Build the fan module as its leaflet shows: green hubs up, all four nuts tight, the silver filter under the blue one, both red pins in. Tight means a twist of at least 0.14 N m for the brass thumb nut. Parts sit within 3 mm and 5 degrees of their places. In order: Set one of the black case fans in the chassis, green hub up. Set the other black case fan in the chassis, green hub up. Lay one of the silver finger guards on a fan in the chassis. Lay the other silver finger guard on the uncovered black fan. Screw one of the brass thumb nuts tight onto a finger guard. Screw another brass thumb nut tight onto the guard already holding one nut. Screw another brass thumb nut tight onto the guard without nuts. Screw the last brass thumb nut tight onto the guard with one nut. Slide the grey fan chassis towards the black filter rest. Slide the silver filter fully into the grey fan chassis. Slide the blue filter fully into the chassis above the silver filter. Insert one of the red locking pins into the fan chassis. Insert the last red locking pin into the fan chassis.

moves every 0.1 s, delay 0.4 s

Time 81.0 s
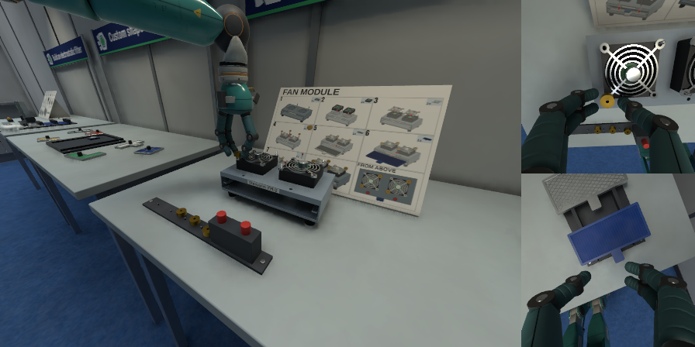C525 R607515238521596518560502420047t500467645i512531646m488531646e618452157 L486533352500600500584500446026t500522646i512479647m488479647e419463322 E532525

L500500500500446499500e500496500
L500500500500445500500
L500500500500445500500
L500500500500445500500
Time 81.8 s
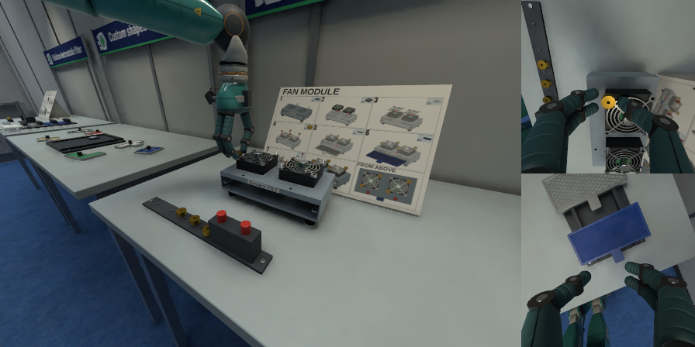C525 R607514238521596518560502420047t500467645i512531646m488531646e618452157 L486533352500600500547500588026t500522646i512479647m488479647e419461322 E532525

L500502500500445499500
L500500500500445499500
L499499500500446499500
L500500500500446499500e501496500
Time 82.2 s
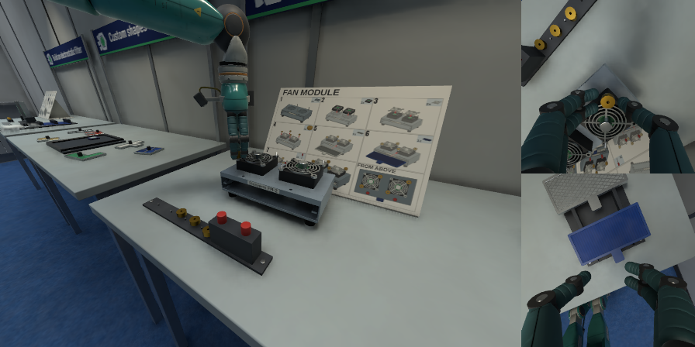C525 R607515238521596518560502420047t500467645i512531646m488531646e618453157 L486533352500600500467500595026t500522646i512479647m488479647e420461321 E532525

L500500500500445499500
L500500500500449500500
L500500500499468500500
L500500500
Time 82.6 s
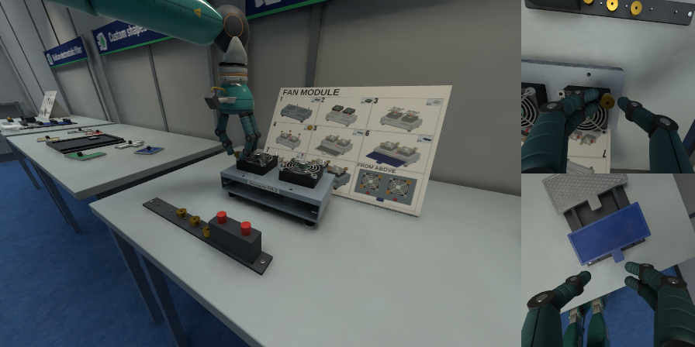C525 R607515238521596518560502420047t500467645i512531646m488531646e618453157 L486533352500600500409500540026t500522646i512479647m488479647e420461321 E532525

L500500500500498500500
hold
hold
Lt500495500i500504500m500504500
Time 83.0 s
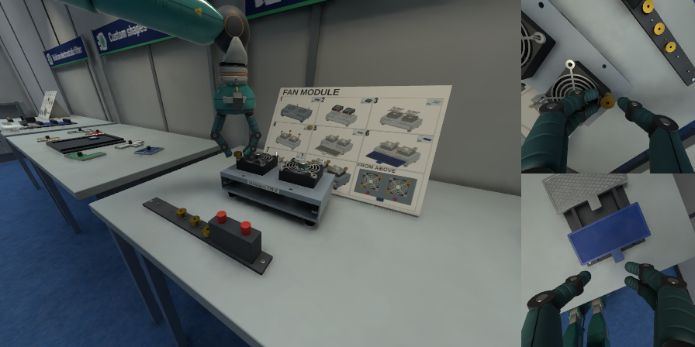C525 R607515238521596518560502420047t500467645i512531646m488531646e618453157 L486533352500600500402500482026t500522646i512479647m488479647e420460321 E532525

L500500500500501500500i500505500m500505500
Lt500495500i500505500m500505500
Lt500495500i500505500m500505500
L500500500500501500500t500499500i500505500m500505500
Li500505500m500505500
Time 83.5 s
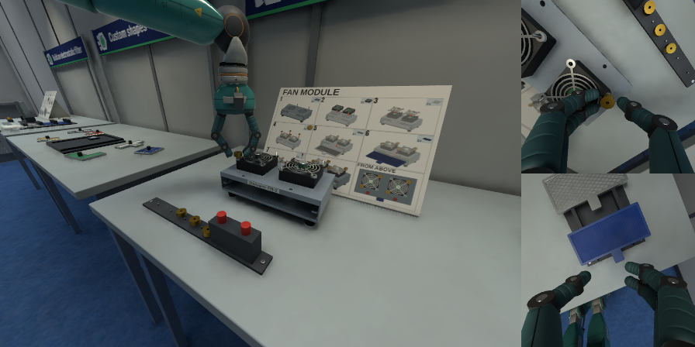C525 R607515238521596518560502420047t500467645i512531646m488531646e618453157 L486533352500600500402500482022t500520646i512480647m488481647e420460321 E532525

L500500500500502500500i500505500m500501500
L500500500500503500500t500495498i500502499m500502499
L500500500500508500500t500490497i500504498m500505498
L500500500500516500500t500488495i500506497m500507497
